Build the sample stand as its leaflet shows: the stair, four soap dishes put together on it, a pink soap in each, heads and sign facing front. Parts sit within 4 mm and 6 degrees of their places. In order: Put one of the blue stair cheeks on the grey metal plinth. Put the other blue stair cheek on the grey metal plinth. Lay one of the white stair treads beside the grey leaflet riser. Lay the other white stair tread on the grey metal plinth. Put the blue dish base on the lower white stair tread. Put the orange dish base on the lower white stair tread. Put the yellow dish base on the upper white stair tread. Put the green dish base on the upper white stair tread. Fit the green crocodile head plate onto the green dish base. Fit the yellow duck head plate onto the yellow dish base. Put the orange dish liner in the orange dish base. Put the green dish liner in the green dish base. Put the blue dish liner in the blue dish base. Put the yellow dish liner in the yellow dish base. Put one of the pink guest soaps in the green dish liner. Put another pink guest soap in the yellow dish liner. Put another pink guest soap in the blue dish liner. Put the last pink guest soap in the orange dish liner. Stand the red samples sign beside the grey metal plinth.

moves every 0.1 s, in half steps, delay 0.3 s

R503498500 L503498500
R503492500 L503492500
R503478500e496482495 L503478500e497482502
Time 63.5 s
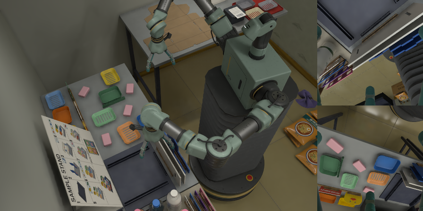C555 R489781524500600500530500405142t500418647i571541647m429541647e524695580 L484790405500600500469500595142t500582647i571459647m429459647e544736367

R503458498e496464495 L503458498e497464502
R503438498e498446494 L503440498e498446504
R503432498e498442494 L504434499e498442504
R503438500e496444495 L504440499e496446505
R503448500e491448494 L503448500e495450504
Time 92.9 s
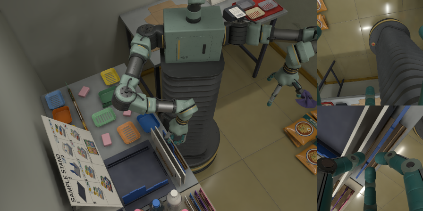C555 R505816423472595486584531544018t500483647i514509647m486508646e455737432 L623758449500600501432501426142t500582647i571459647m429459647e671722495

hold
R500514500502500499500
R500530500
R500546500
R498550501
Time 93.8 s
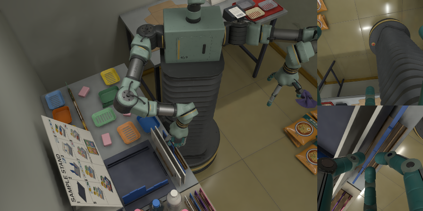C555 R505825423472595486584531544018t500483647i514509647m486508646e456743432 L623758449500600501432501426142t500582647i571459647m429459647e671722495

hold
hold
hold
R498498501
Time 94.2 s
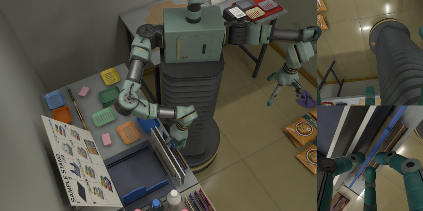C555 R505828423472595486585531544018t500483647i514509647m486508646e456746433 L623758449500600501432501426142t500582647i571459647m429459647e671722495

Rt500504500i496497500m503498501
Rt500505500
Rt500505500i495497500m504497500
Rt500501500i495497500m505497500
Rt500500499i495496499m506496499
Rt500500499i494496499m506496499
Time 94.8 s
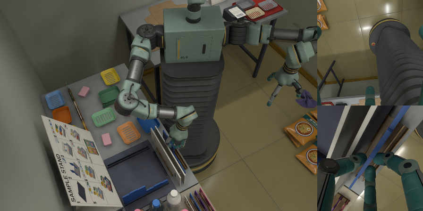C555 R505828423472595486585531544012t500486647i511507647m488507647e456746433 L623758449500600501432501426142t500582647i571459647m429459647e671722495

Rt500502499i496497499
Rt500508497i493495495m507496495
Rt500513494i488492491m512492491
Rt500516492i484490488m516490488
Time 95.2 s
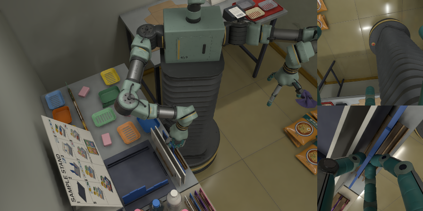C555 R505828423472595486585531544006t500484647i507505648m492505648e456746433 L623758449500600501432501426142t500582647i571459647m429459647e671722495

R497494502
R497478502502500493500
R498460501506500485500
R498446501512500473500
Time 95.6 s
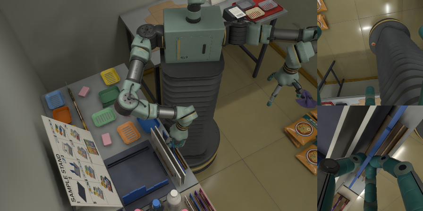C555 R505828423472595486585531544004t500486647i505505646m494505646e456746433 L624758449500600501432501426142t500582647i571459647m429459647e671722495

R498438501517500467500e427488523
R497422502516500468500e430478523
R498406504513500475500e446462518
R500390503508500484500
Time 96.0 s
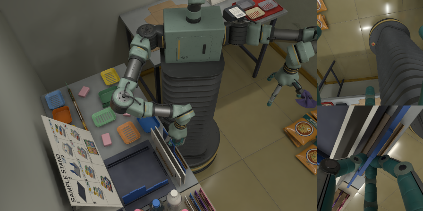C555 R506821423484598492587518545002t500488646i505505646m494505646e448744435 L624758449500600501432501426142t500582647i571459647m429459647e671722495

R500388503
R494398502500494497500
R481416502500486500500
R450434497501470502500
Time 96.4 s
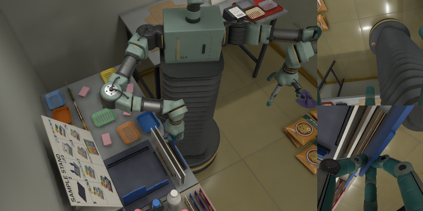C555 R506806424495600498589505546002t500488646i505505646m494505646e440735437 L623758449500600501432501426142t500582647i571459647m429459647e671722495

R417448493503452500500
R386460491503438500500
R366468489503426500500
R356478489502422503500
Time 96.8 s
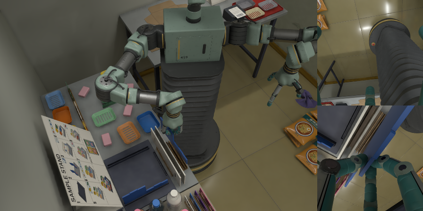C555 R500794423495600497582505557002t500488646i505505646m494505646e434728440 L624758449500600501432501426142t500582647i571459647m429459647e671722495

R353488488502420503500
R353502488501420504500
R355516487501418504500
R360536488501418504500
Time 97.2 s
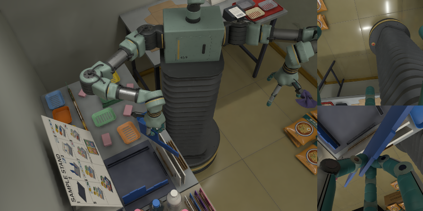C555 R478790421496600497552504586002t500488646i505505646m494505646e417731452 L623758449500600501432501426142t500582647i571459647m429459647e671722495

R369554489500418503500
R386576491500420503500
R405592494500424503500
R433598498498430504500
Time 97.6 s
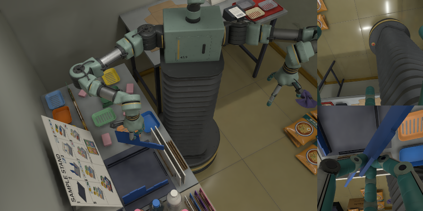C555 R456795418496600496509504600002t500488646i505505646m494505646e404739466 L623758449500600500432501426142t500582647i571459647m429459647e671722495

R456594498498438504500
R477576500497452502500
R488558501498464501500
R497534502
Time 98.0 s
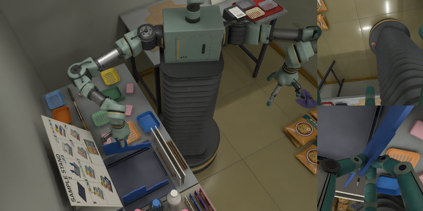C555 R443810417497600495469504595002t500488646i505505646m494505646e399749474 L623758449500600500432501426142t500582647i571459647m429459647e671722495

hold
R501502502498496501500
hold
hold
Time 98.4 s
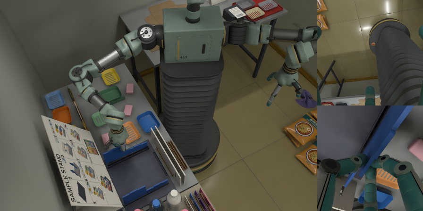C555 R441818417497600494455504589002t500488646i505505646m494505646e399753476 L623758449500600501432501426142t500582647i571459647m429459647e671722495

hold
R500498503
hold
R501502504497500500500
R502504503496498498500
R502508503494498499500
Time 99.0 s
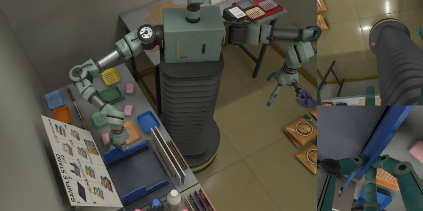C555 R441818417497600493454505589002t500488646i505505646m494505646e399753476 L623758449500600501432501426142t500582647i571459647m429459647e671722495

R501510502494498499500
R500512503
R500512503
R500510503
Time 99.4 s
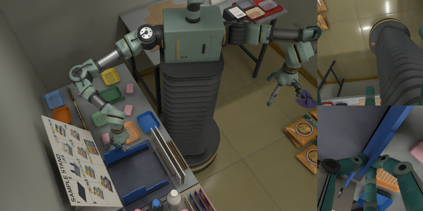C555 R442819417498600491453507588002t500488646i505505646m494505646e399753476 L623758449500600501432501426142t500582647i571459647m429459647e671722495

R501510502
R504508505
R506508505
R506506505500500497500
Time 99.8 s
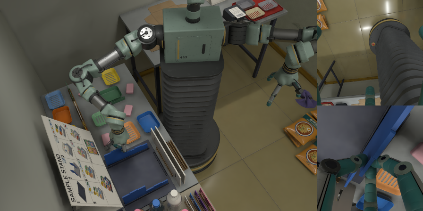C555 R442822417498599490453508588002t500488646i505505646m494505646e399755477 L623758449500600501432501426142t500582647i571459647m429459647e671722495

R502506503502500496500
R498506501502500493500
R494508499502500493500
R493510500502500493500
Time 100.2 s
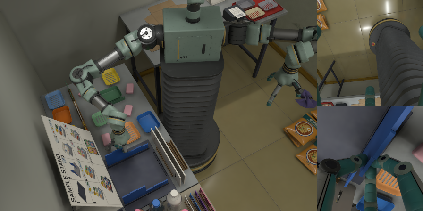C555 R443823417499600490453508588002t500488646i505505646m494505646e399755477 L623758449500600501432501426142t500582647i571459647m429459647e671722495

R493510500
R494510499
R497508500502500499500
R498506501
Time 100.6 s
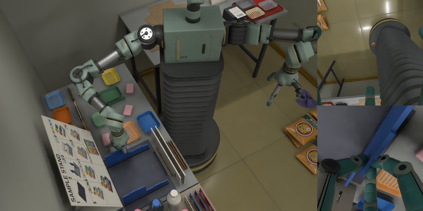C555 R442825417502600492454508588002t500488646i505505646m494505646e399756478 L623758449500600501432501426142t500582647i571459647m429459647e671722495

hold
hold
hold
Rt500509496i489492493m511493493
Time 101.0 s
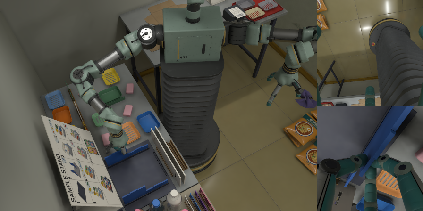C555 R441827417503600493453508588002t500488646i505505646m494505646e399757478 L623758449500600501432501426142t500582647i571459647m429459647e671722495

Rt500503499i496497498m504497498
Rt500499500i501500500m499500500
Rt500498500i502501500m498501500
Rt500497499i503502499m497502499
Rt500496499i503502499m497502499
Rt500496500i507503500m494503500
R501498502t500498501
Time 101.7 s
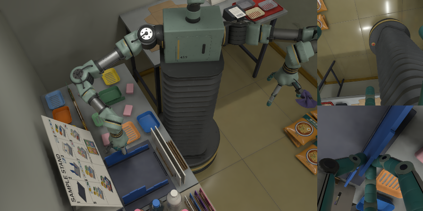C555 R441827417503600493454508588007t500485647i507506646m492506646e399757478 L623758449500600500432501426142t500582647i571459647m429459647e671722495

R501494502t500501501i505501501m496501501
R501482502
R501464502
R498452501
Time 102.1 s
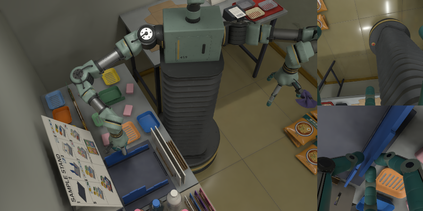C555 R441827417503600493454508588017t500481646i513509646m487509646e399757478 L623758449500600501432501426142t500582647i571459647m429459647e671722495

R498450501
R500464503
hold
hold
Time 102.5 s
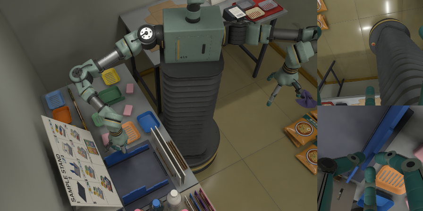C555 R441822417503600493454508588017t500483647i514508647m486508646e399755478 L623758449500600501432501426142t500582647i571459647m429459647e671722495

hold
hold
R516488501501486502500m499500500
R533480500504472502500
R564476499506450505500
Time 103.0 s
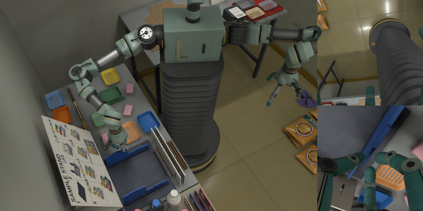C555 R441819417503600493454508588017t500483647i514508647m486508646e398753478 L623758449500600501432501426142t500582647i571459647m429459647e671722495

R586476498509434508500
R606480497510422510500
R613482497510416510500
R618486496508414511500
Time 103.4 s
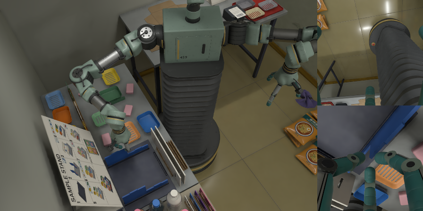C555 R447816416502600495439505579018t500483647i514508647m485508646e400753475 L623758449500600500432501426142t500582647i571459647m429459647e671722495

R617488499508412514500
R619490498505412514500
R617494499504412515500
R616496497501414514500
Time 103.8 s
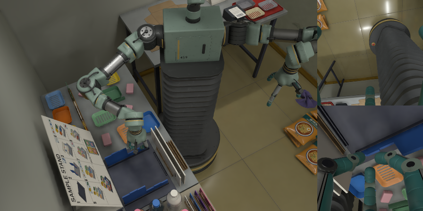C555 R465814416497600501410497543018t500483647i514508647m485508646e410755461 L623758449500600501432501426142t500582647i571459647m429459647e671722495

R613500500499416516500
R603502500498424514500
R588506501498434511500
R566510500498450507500
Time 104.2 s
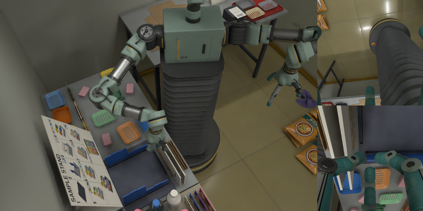C555 R486813415487599498401487490018t500483647i514508647m485508646e430756445 L623758449500600501432501426142t500582647i571459647m429459647e671722495

R544512502498464504500
R522510503500478503500
hold
hold
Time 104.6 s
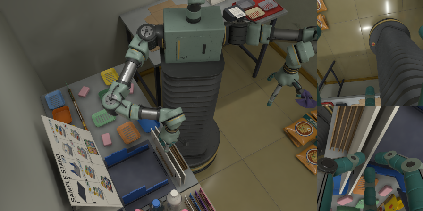C555 R498815415483598493410482461018t500483647i514508647m485508646e440758440 L624758449500600501432501426142t500582647i571459647m429459647e671722495

hold
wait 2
R498512501499500498500e504534509
R497528502e506558518
R497542502e509580526
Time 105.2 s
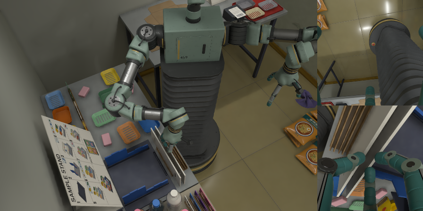C555 R500816415483598492413481455018t500483647i514508647m485508646e443759440 L623758449500600500432501426142t500582647i571459647m429459647e671722495

R495546504e512582529
R497544502e516580531
R497538502e517572530
R498524501e514552522
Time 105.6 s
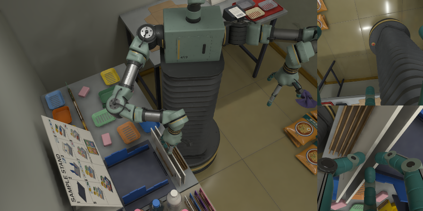C555 R500821415483598491413481455018t500483647i514508647m485508646e444769443 L623758449500600501432501426142t500582647i571459647m429459647e671722495

hold
hold
hold
Rm500501500
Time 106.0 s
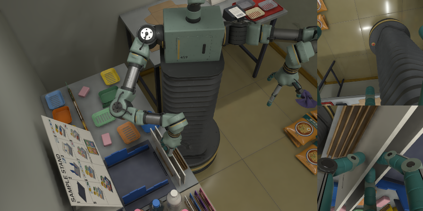C555 R500827415484598492413481455018t500483647i514508647m485508646e446779447 L624758449500600501432501426142t500582647i571459647m429459647e671722495

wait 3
R496498501
hold
Rm500502501
Ri501501500
hold
hold
Rt500506500i496498500m505498500
hold
Rt500506499i496498500m506497499
Rt500500499i495498500m506497499
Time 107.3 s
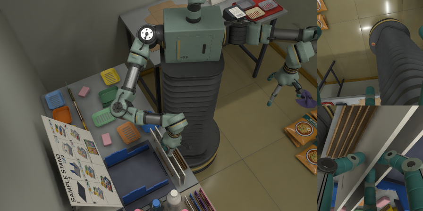C555 R500827414483598491413481455018t500483647i515508646m485508647e445779447 L624758449500600500432501426142t500582647i571459647m429459647e671722495

Rm506497499
Ri495497499m505496499
Ri495497500m505496500
Rt500501500i495497500
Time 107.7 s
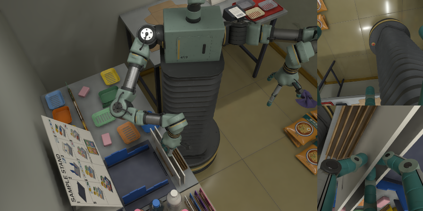C555 R500827414483598491413481455009t500486647i511506647m490506647e445779447 L623758449500600501432501426142t500582647i571459647m429459647e671722495

Rt500502499i498499498m502498498
Rt500507497i493496494m508495494
Rt500512494i487492490m514492489
Rt500514493i484490489m517490488
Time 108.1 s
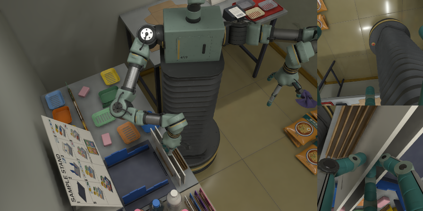C555 R500827414483598491413481455005t500485647i507504648m494504648e445779447 L623758449500600501432501426142t500582647i571459647m429459647e671722495

R498486501500500497500
R497468502503500490500i485491490e494494499
R496446501507502482500e490498503
R493432500512500473500e487508510
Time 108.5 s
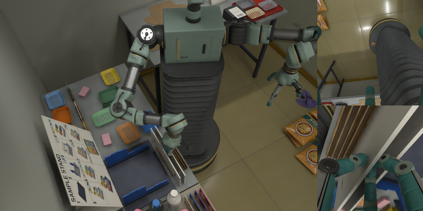C555 R500827414484598492413482455002t500486646i506504646m495504646e445779447 L623758449500600501432501426142t500582647i571459647m429459647e671722495

R493414500514500472500e486490501
R496394501511500479500e480450483
R497380500e482416466
R498382501
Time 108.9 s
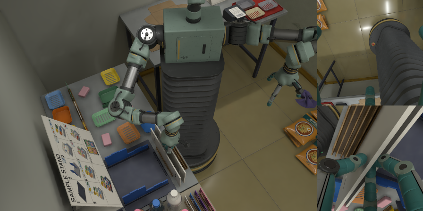C555 R500818414496600497411495455002t500486646i506504646m495503646e443779448 L623758449500600501432501426142t500582647i571459647m429459647e671722495

R500400503502508499500
R498424504500524500500
R497442502500544500500
R494450502500562500500
